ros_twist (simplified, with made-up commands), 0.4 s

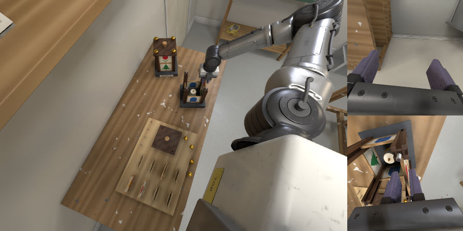R 249 -563 200, 0 0 -100, -90 -45 0, 18. L 279 518 287, 0 0 -100, 0 100 0, 94. Base. Head -62 68. Camera 186 -50 861, 17 -32 -93, -89 -46 0

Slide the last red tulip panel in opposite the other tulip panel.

right_twist: {linear: {x: 0.047, y: 0.155, z: 0.119}, angular: {x: 0.00, y: 0.00, z: -0.09}}
right_gripper: {position: 0.024}
left_twist: {linear: {x: 0.000, y: 0.000, z: 0.000}, angular: {x: 0.00, y: 0.00, z: 0.00}}
left_gripper: {position: 0.094}
cmd_vel: {linear: {x: 0.000, y: 0.000}, angular: {z: 0.000}}
head: {pan: 0.00, tilt: 0.00}
